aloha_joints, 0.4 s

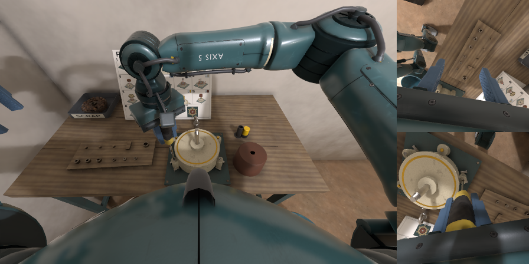R joints 102 0 -92 94 -77 88 55, 349 87 186, -2 -2 -100, -63 78 0, 29. L joints 135 86 -103 119 -71 115 -33, 311 389 298, 1 0 -100, 94 34 1, 62. Torso joints 389. Base. Head 0 50. Camera 106 0 492, 64 0 -77, 0 -100 0
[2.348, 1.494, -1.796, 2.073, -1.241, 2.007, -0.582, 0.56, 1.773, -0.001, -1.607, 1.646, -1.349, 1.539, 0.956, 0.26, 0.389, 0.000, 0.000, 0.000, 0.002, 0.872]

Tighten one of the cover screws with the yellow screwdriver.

[2.348, 1.494, -1.797, 2.071, -1.242, 2.007, -0.584, 0.56, 1.816, 0.013, -1.658, 1.661, -1.302, 1.468, 1.814, 0.00, 0.388, 0.000, 0.000, 0.000, 0.002, 0.872]
